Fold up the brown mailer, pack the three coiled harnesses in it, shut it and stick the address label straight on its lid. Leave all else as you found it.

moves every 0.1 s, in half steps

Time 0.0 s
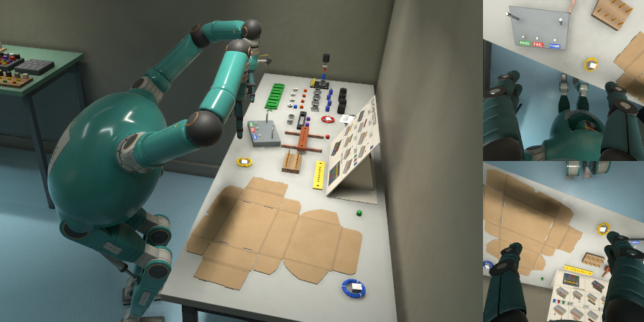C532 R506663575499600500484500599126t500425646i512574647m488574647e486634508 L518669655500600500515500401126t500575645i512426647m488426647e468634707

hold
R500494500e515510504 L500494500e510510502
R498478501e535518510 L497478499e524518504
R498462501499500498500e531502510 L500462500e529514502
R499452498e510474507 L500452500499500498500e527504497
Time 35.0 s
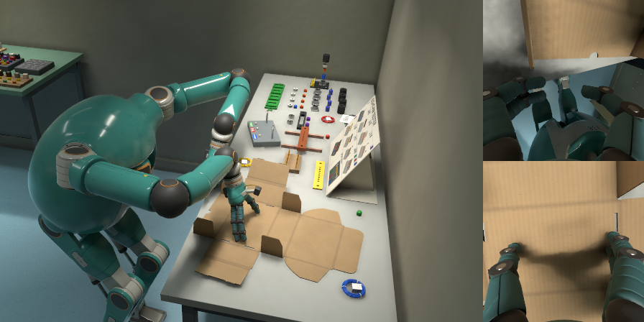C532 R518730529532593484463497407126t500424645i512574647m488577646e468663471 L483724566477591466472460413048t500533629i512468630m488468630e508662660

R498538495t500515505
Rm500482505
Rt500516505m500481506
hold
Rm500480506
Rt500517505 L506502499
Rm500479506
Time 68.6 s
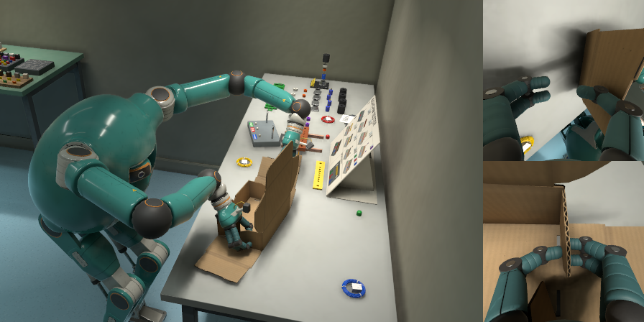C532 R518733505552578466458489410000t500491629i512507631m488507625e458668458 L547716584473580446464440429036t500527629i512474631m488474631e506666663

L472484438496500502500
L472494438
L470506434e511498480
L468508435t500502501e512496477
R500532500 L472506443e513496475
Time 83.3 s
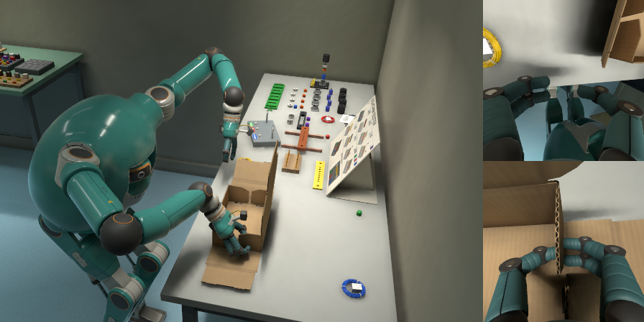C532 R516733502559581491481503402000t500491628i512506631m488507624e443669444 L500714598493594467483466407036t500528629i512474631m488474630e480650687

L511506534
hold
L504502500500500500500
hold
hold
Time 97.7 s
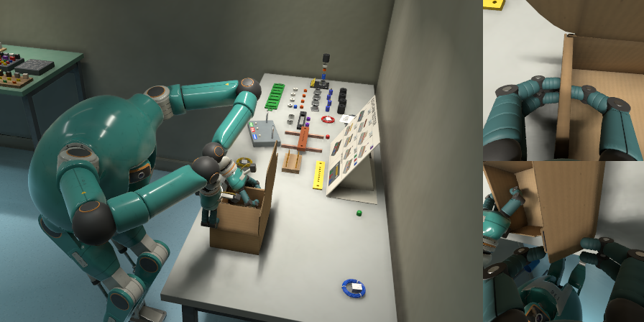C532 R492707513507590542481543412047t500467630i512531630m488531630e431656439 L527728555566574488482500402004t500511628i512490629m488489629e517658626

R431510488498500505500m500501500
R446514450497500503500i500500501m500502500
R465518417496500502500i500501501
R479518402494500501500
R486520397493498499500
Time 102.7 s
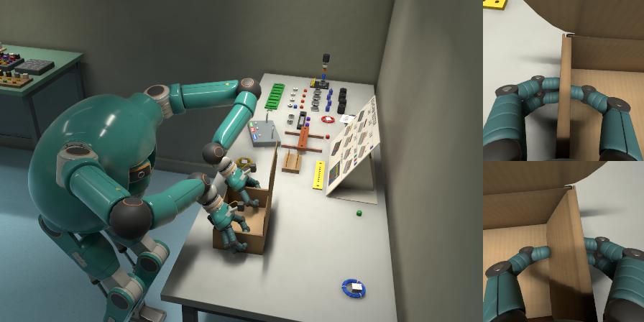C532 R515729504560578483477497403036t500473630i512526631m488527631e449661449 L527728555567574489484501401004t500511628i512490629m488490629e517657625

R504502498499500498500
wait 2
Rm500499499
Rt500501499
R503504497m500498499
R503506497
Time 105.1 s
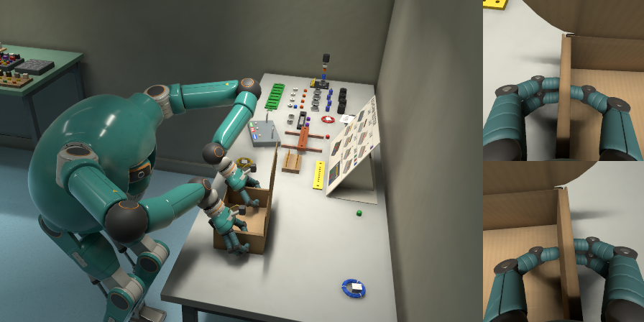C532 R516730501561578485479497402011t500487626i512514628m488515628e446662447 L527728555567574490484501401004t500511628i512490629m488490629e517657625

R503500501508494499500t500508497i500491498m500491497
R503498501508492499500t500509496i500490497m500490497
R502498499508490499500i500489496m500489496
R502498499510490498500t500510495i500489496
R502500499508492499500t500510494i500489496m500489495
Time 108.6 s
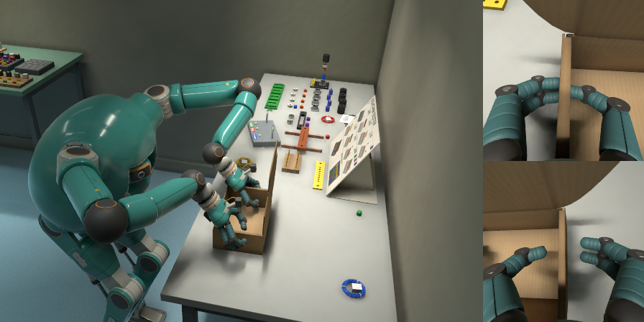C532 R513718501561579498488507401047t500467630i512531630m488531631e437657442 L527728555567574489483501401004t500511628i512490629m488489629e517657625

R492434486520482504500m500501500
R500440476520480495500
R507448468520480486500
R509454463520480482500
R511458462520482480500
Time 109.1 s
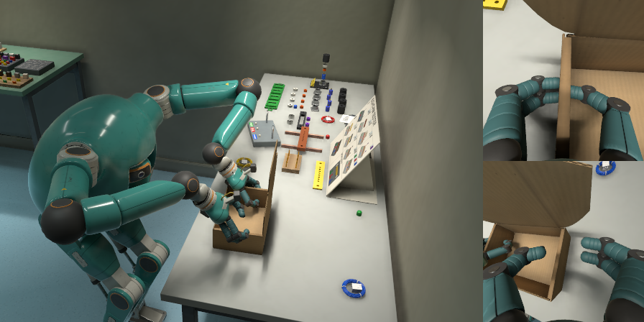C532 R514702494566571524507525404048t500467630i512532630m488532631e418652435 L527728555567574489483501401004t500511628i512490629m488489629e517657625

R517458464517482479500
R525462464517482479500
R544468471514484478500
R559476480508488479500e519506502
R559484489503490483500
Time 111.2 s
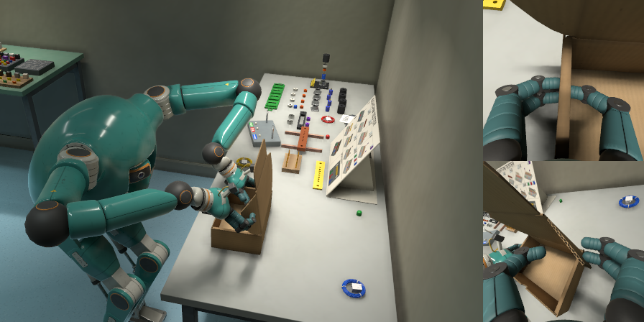C532 R516692500575550543529533410049t500467630i512532630m488535631e410653433 L527728555566574488482500402004t500511628i512490629m488490629e517658626

R494500553m500495499
R505496555e538500507
R519496551e549500511
R532494547m500496499e558500516
R541498543m500499500e560506517
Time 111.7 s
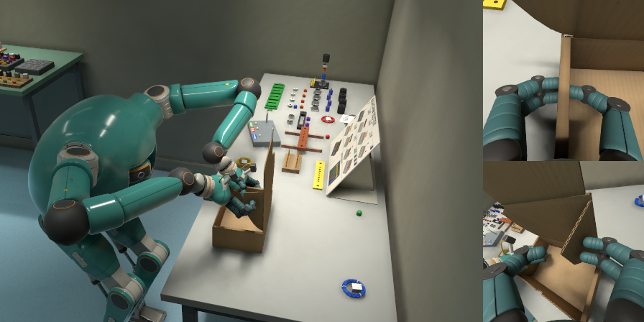C532 R517691513576550542529533410048t500467630i512534631m488530630e421653436 L527728555566574488483500402004t500511628i512489629m488490629e517658626

R548498538i500497500m500501500
R554502526m500502501
R554504517i500497500
R547506512
R538506507i500498501
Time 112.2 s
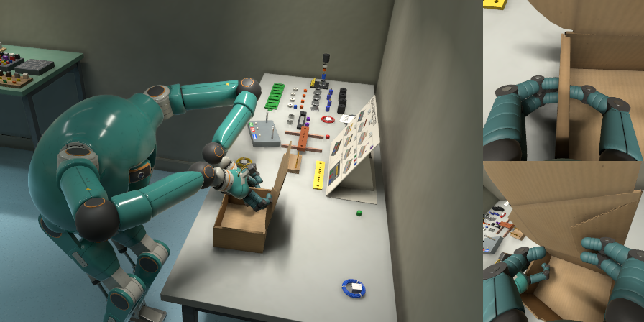C532 R530691520575550543529533410048t500467630i512532630m488532631e434655441 L527728555567574489483500401004t500511628i512489629m488490629e517658626

R523506503
hold
R504502500
R500502500i500501501
R484502499
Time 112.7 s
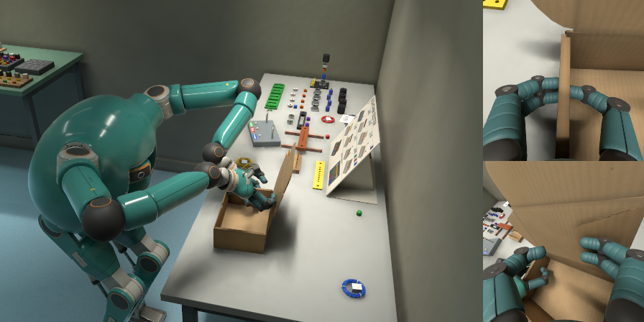C532 R532691521575550543529533410047t500467630i512530631m488532631e436656441 L527728555567574489484500401004t500511628i512489629m488490629e517658625

R463500495
R440500494502500504500i500502500
R428500496501500508500e447480480
R428506500500502524500
R436512509501506541500i500501500
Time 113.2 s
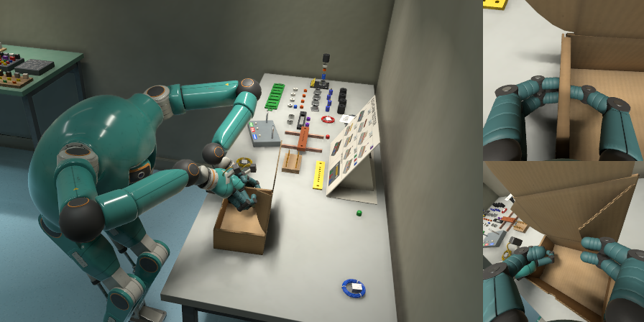C532 R515691519572556542525536410048t500467630i512532631m488532631e426652438 L527728555567574490484501401004t500511628i512490629m488490629e517658625

R461528526498510549500
R489544538494510553500
R505562540492510550500
R510574533493508543500e577504544
R507580516496504530500
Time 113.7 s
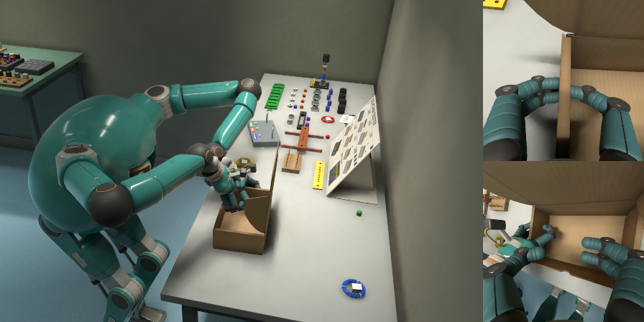C532 R510705528544583534500537407048t500467630i512532631m488532631e442649447 L527728555567574489484501401004t500511628i512490629m488490629e517658625

R504582505498502521500
R501584497500502515500
R504578498500502513500
R504564498500500511500e517524508
R502548499501500506500
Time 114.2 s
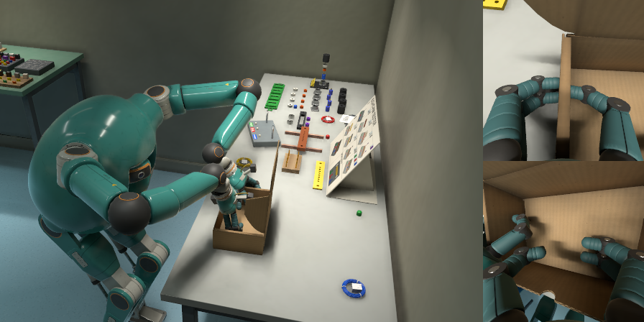C532 R510724528532589532494536407048t500467630i512532631m488532631e448658449 L527728555567574489484501401004t500511628i512490629m488490629e517658625

R502532499
R502522499
hold
R502506499
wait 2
Rm500502501
R503510501
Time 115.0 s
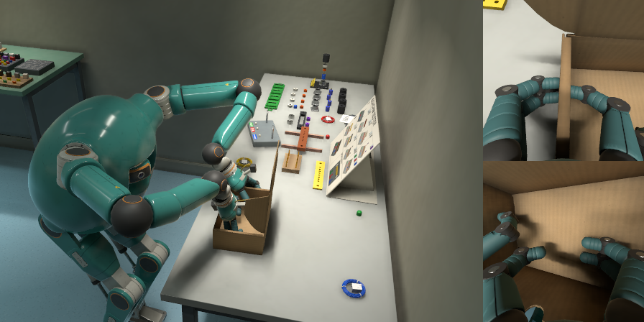C532 R510730528530590532493536407048t500467630i512532631m488531630e449660450 L527728555567574489484501401004t500511628i512490629m488490629e517658625

R503516501m500503502
R503520501
R503522501
R501522502m500505504
R501522502m500505505
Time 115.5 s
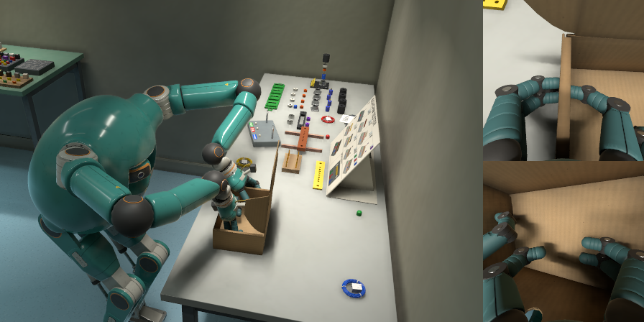C532 R510731528530590531493535406047t500467630i512532631m488529628e450660450 L527728555567574489484501401004t500511628i512490629m488490629e517658625

Rm500506506
Rm500507506
Lt500491495i500508496m500507497
R501524502m500508507 L502520504t500497498i500503499m500503499
R501528502m500509507 L502514505t500501500i500499500m500499500
L502510504t500502500i500498500m500498500
Rm500511508 L503506501t500504500i500497500m500497500
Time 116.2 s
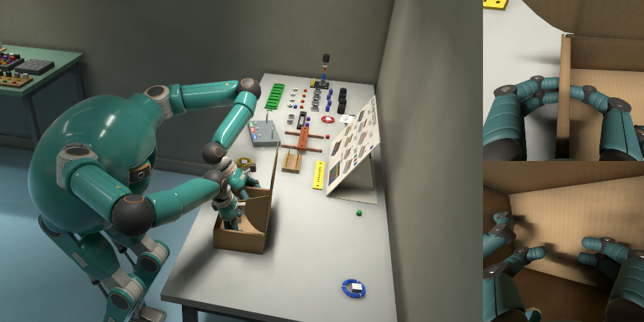C532 R510731528530590531493534406046t500467630i512532631m488528628e450660450 L527728555567574490484501401006t500512628i512489629m488489629e517658625

Rm500513508 L503502501t500505500i500496500m500496500
Rm500514508 L500496500t500513501i500487501m500487501
Rm500515508 L496482502498502501500t500518502i500481501m500480502
Rm500517508 L494464501494504507500i500484501m500484502
Rm500518509 L490446502491506515500
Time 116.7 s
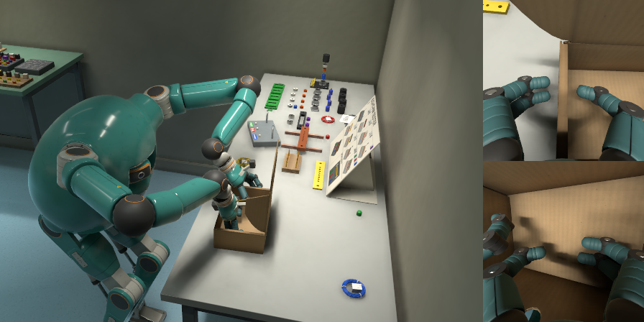C532 R510731528530590531493534406046t500467630i512532631m488527629e450660450 L526725556566574488482500402036t500527629i512474631m488474630e516655628

Rm500519509 L486436504490508518500t500504501m500497500e484454556
Rm500520508 L488432508488512517500i500499500e477454565
Rm500521508 L495432513483514512500
Rm500522508 L506440524481516502500t500500499
L516448530478518495500
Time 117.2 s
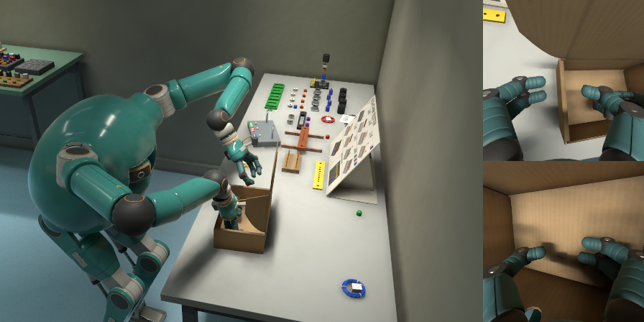C532 R510731528530590531493534406046t500467630i512532631m488528630e450660450 L523706559555578470472483406048t500534630i512468631m488468631e510646648

Rm500523508 L523454531477520493500
L525458530478522495500
Rm500524507 L530460528479522492500
L537462523476520487500
Rm500525507 L551470510478514481500
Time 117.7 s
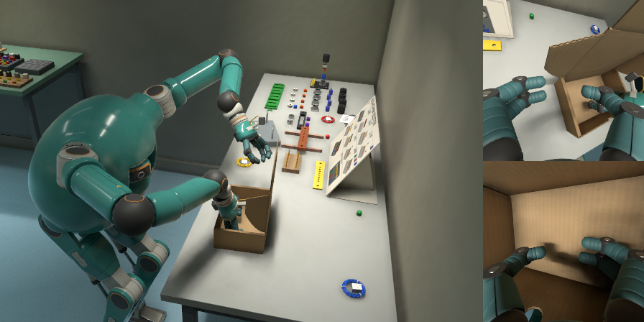C532 R510730528530590531493535406047t500467630i512532631m488529629e450660450 L530693566552564444452468418048t500533629i512468631m488468631e495647673

L561478499481510478500
Rm500525507 L558486491487506482500
L546492490492504488500
Rm500526507 L527496492
Rm500526506
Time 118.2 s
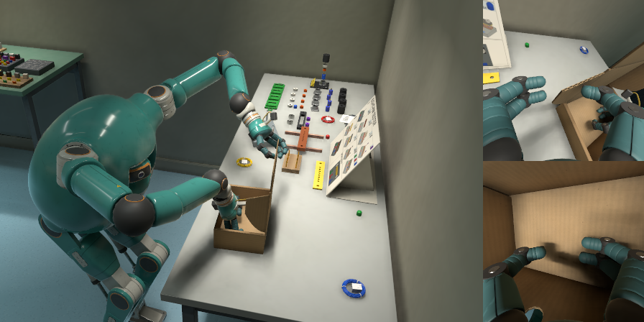C532 R510730529530590531493535406047t500467630i512532631m488529630e450660451 L542689565556550435443466425048t500533629i512468631m488468631e494650675

L504502498
Rm500527506 L504502498500500500500
hold
L503504497
L500504485
L494502472e516492482
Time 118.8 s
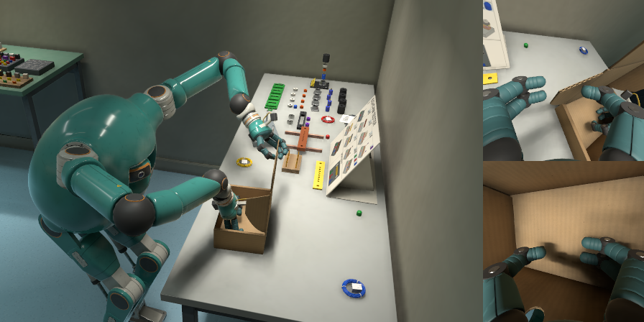C532 R510730529530590531493535406048t500467630i512532631m488531629e450660451 L542689563556550434443466425048t500533629i512468631m488468631e495650675

Rm500526506 L484500470
L471500474
L458502486499502503500
L453502497500504504500
L452504496505508511500
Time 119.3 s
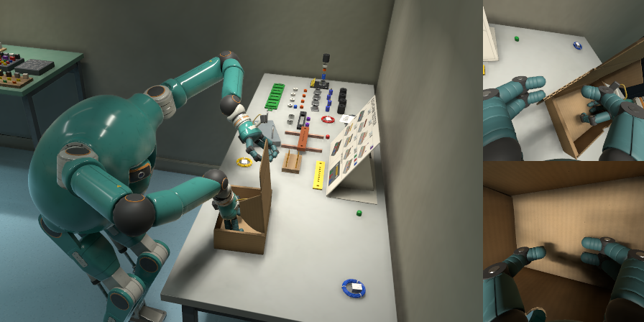C532 R510730529530590531493534406048t500467630i512532631m488532629e450660451 L532689559554552434442465426049t500533629i512468631m488466631e497649672

L454504486510510517500
L458502471511508515500
R498530496m500522507 L468500458m500504499
L479498448503498501500m500505499
Rm500520507 L489496446498494495500m500506499e537494437
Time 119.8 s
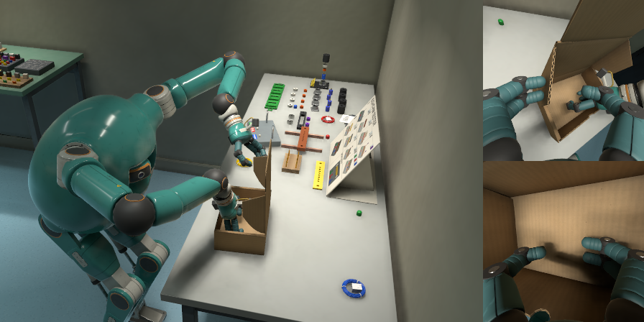C532 R510730528530590530493534406049t500467630i512532631m488535629e450660451 L522689550548559435443466426049t500533629i512468631m488465631e502647664

Rm500519507 L502494446492492486500m500506499
Rm500518507 L514494448488492483500m500505499
Rm500516508 L524494447491494489500
Rm500515508 L530496449i500505499m500499500
Rm500514508 L539502456i500506499
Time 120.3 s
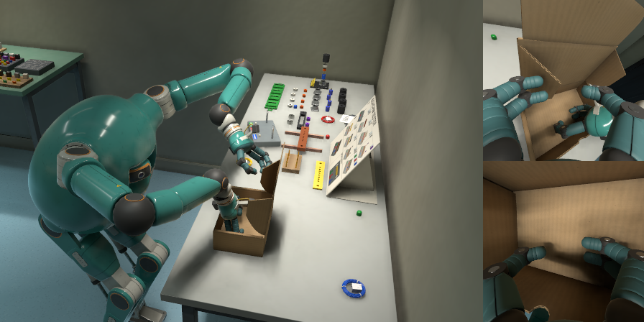C532 R510730528530590530493533406050t500467630i512532631m488536630e450660451 L527687538556550435443466425048t500533629i512466631m488470630e510648649

Rm500513508 L545506464499502498500i500506499m500497501e511506475
Rm500512508 L543508474e506502480
R496530502m500512508 L533506481
Rm500512508 L519504489
hold
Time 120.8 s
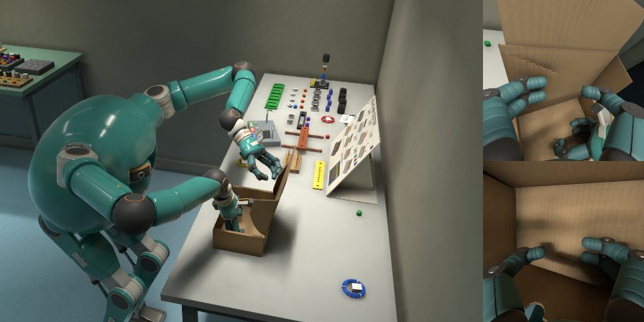C532 R510730528530590530493534406048t500467630i512532631m488532631e450660451 L535688532556550434443466425047t500534629i512470630m488468631e512649645

L504502498i500500501
Rm500514507 L500502500i500499501
L485502507
L465500516i500498501
L447500524502500504500
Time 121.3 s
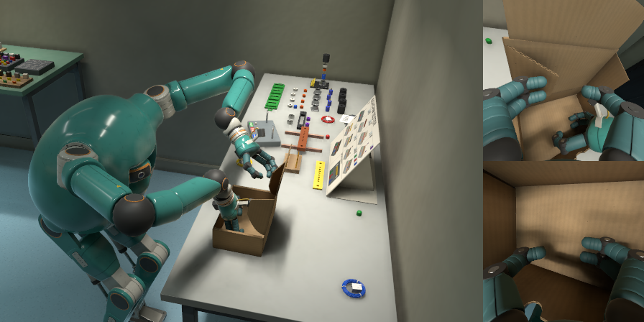C532 R510730528530590531493534406048t500467630i512532631m488531631e450660451 L531688534557550434443466425047t500534629i512470630m488468631e511649646

Rm500516507 L435500527501498508500i500498501
L431498527505496522500e487468506
R496530500 L431496527514494535500
L441488525522490543500
Rm500517506 L454480521526486543500
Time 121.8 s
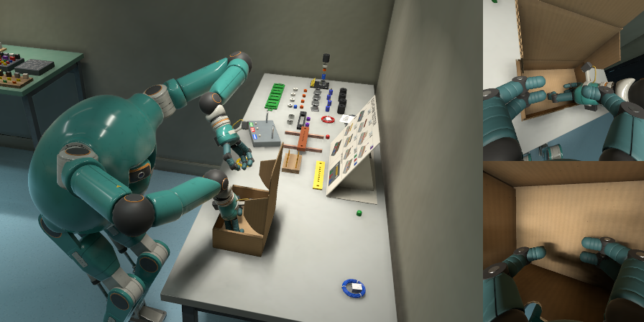C532 R510730528531590531493534406048t500467630i512532631m488531631e450660450 L511686543544570445458462418048t500534629i512468631m488468631e508641647

L468478517525488537500
L479484512520490528500
L490492507512494517500
Rm500518506
L502500499501500502500i500500499
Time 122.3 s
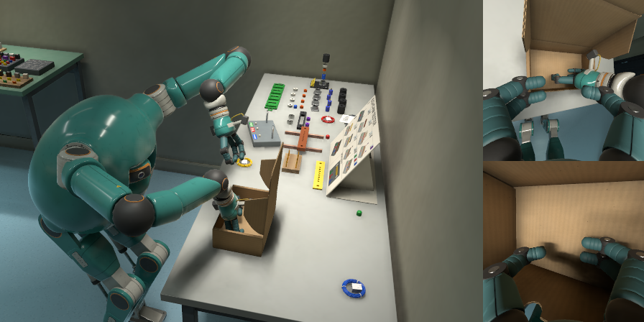C532 R510730528531590531493534406048t500467630i512532631m488531631e450660450 L506683546534583456469466411048t500534629i512468631m488468631e507635643

L502502499
Rm500518506 L504504500499500498500
L510508507494504492500
Rm500519506 L514512516490510483500
L519516522488518479500
L524520524490524478500
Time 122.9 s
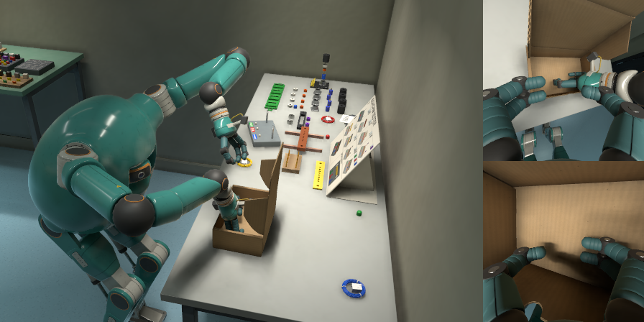C532 R510730528531590531493534406048t500467630i512532631m488531631e450660450 L508685548539578450461465415048t500533629i512468630m488468631e506639651

L530522528490530483500
L537522527487534486500e464534585
Rm500519506 L546518519484526485500e467528568
L552514509483512481500
L553512500484498479500
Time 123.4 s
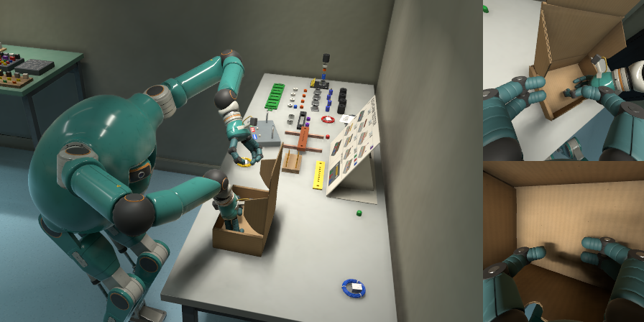C532 R510730528531590531493534406048t500467630i512532631m488532631e450660451 L519689554537562431436464433048t500533629i512468630m488468631e499647669

Rm500519506 L548508494486488480500
L522504477490490487500
L498502457496494495500
L496500447498494495500
L505496443497494493500e537504437
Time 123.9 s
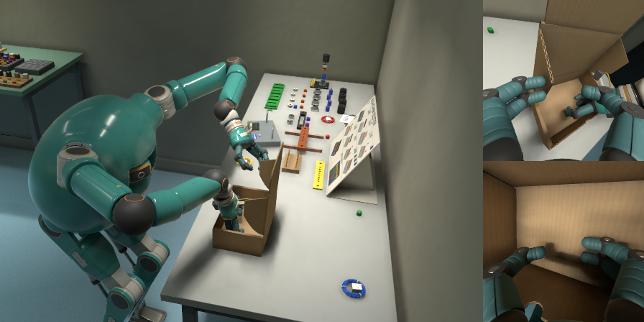C532 R510730528531590531493534406048t500467630i512532631m488532630e450660451 L524690546549552430436466431048t500533629i512468630m488468631e505652661

L518494443
Rm500520506 L528496446
L536502453i500501501
L541506459
L541508468
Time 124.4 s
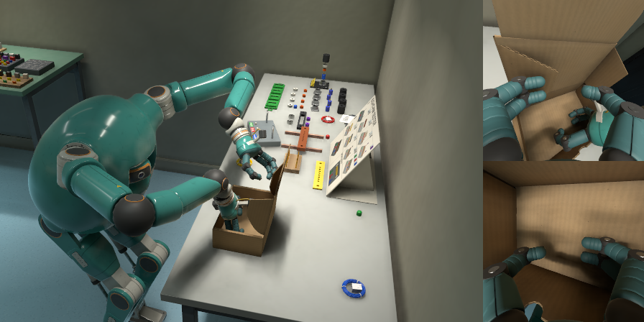C532 R510730528531590531493534406048t500467630i512532631m488532630e450660451 L531689533551550430437466430048t500533629i512468630m488468631e512653648

L533506476i500501501
L520504486
hold
hold
hold
L507504497
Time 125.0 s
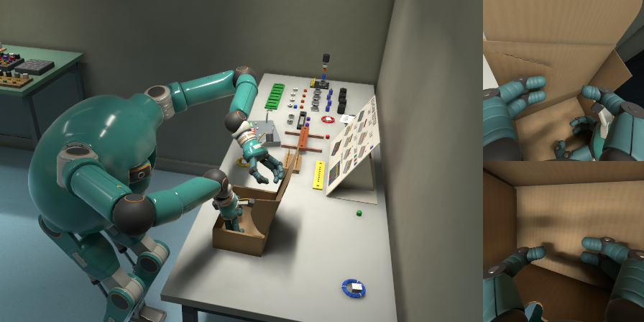C532 R511730528531590531494534406048t500467630i512532631m488532630e450660451 L535690530551550430437466430048t500533629i512469631m488468631e513654645

L513504494i500499500
L510504493500502500500
L503502497
L485502507e496492511
L468500517i500498500e493490519
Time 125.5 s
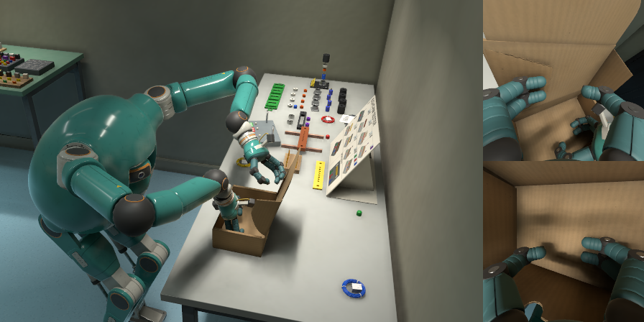C532 R511730528531590531494534406048t500467630i512532631m488532630e450660451 L535690530550550430436466431048t500533629i512469630m488468631e513654646

L452498526e491492524
L442498531500500504500i500498501e488490523
L435498532505498515500
L435500532512496525500
R495524498 L444494532519492533500
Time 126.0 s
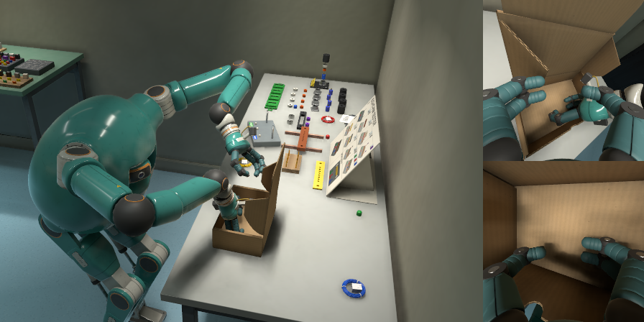C532 R511730528531590531493534406048t500467630i512532631m488532630e450660451 L519689539546557432441463428049t500533629i512467631m488468631e510650651

R495516498 L456488533526488539500
R495506498 L468482536533484538500i500501499
R497492497 L478478543535484533500
R500466496504504500500m500515504 L498482563532486523500e481464511
R502438495504508498500m500508502 L516488583528488514500
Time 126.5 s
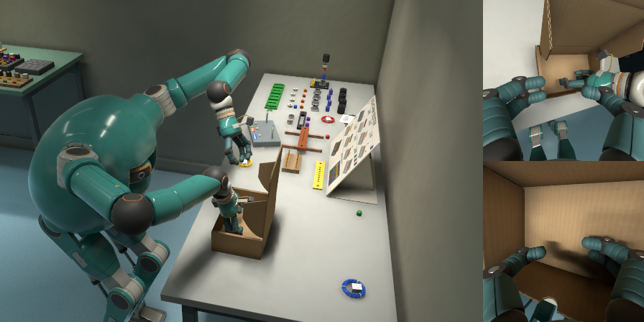C532 R510728528530590531493535407054t500467630i512532631m488544635e449658450 L511686549534582455460469414048t500533629i512468630m488468631e506638650

R503418497501510497500m500492498 L525492594523490507500
R499414494500512500500m500485496e485454500 L528496595521492503500
R491418476498516501500m500485495e473452495 L531498593521492502500
R477426455496522502500m500490496e458456484 L531496593521492502500
R463444433495526502500e442466474 L531496593521492502500
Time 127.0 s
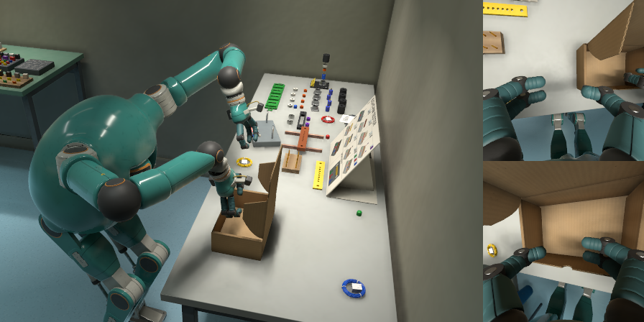C532 R508705522534590526479534408049t500467630i512532631m488534632e442646448 L519684577532592477470487405048t500533629i512468630m488468631e498639665

R455456421493528503500e430472468 L530496590520492500500
R451464417491528504500 L526498576518492501500
R450466415489530505500 L520498559513494500500
R451466417489530505500 L510500533
R451464417491528504500
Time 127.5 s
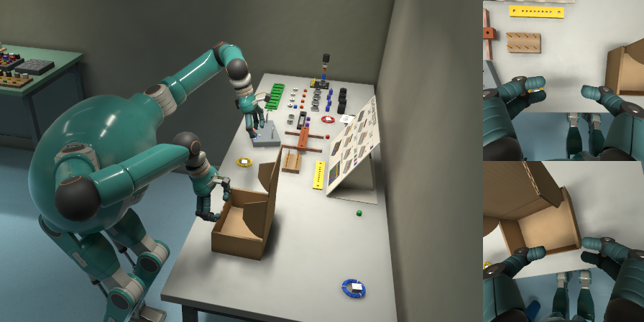C532 R496694499536593508454525415048t500467630i512532631m488532631e423641440 L525683596533594491475499403048t500533629i512468630m488468631e492641674

R452464414491528504500 L500500500
R453466416491528504500
R460470430491526504500
R470478448493520503500
R485490472
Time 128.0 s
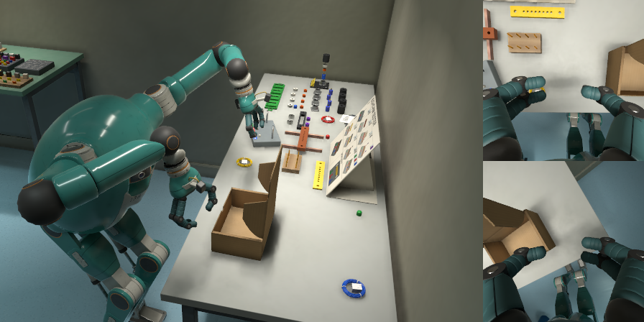C532 R484685479534594493434518427048t500467630i512532631m488532631e407641436 L525683596533594491475499403048t500533629i512468630m488468631e492641674

R496498491499504503500
R500500500
R501500502500500500500
hold
hold
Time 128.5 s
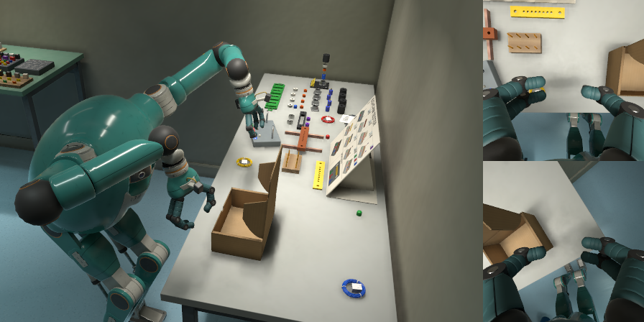C532 R483685478533594492433517428048t500467630i512532631m488532631e406641436 L525683596533594491475499403048t500533629i512468630m488468631e492641674

R500500500
R498498501 L498500501
hold
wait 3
Lt500504506i500495506m500495505
Lt500513513i500482514m500482513
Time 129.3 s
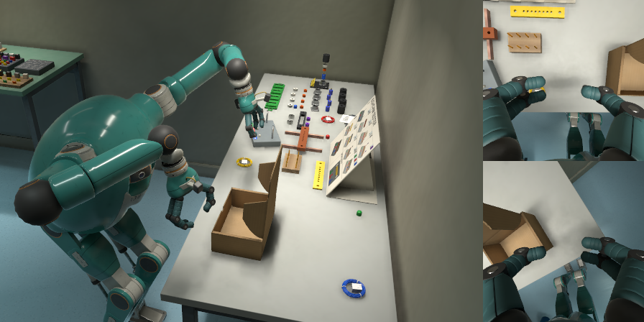C532 R483684478533594492433517428048t500467630i512532631m488532631e406641436 L525683596533594491475499403049t500533629i512468630m488468631e492641674

Lt500532516i500468516m500468515
Lt500532511i500465510m500465510
Lt500528503
hold
Li500497500m500497500
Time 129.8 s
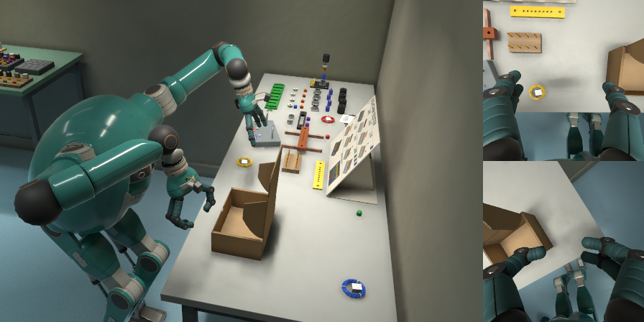C532 R483684478533594492433517428048t500467630i512532631m488532631e406641436 L525683596533594491475499403126t500574645i512426647m488426646e492641674

hold
hold
Rt500495505i500505505m500505505
Rt500483513i500518513m500518513
Rt500470516i500532516m500532516
Rt500464510i500535510m500535510
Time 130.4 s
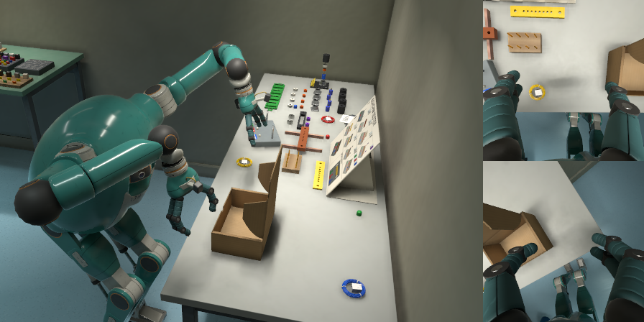C532 R483684478533594492433517428082t500451642i512550644m488550643e406641436 L525683596533594491475499403126t500575645i512426647m488426647e492641674

Ri500523503
Ri500511499
Ri500503500m500503500
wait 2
B502496504
B506490510
